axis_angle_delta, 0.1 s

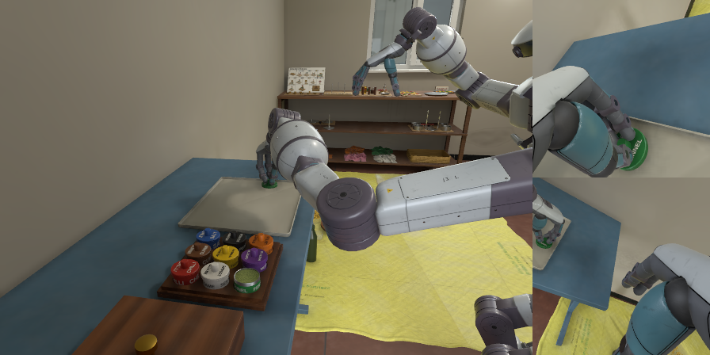R 591 -363 1117, 0 0 -100, 100 0 0, 119, tips 21 -14 152, 30 130 154, 6 130 155. L 899 -89 834, 0 0 -100, -84 54 0, 5, tips 21 -45 153, 34 -70 155, 9 -71 154. Base. Camera 439 960 1265, 39 -85 -35, -91 -40 -2

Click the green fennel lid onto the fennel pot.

right position: 0.0 0.0 0.0
left position: 0.0 0.0 0.0; gripper: 0.0; thumb: 0.2 -1.1 -0.3; index: -0.2 0.7 -0.2; middle: -0.1 0.4 -0.2
base: 0.0 0.0 0.0
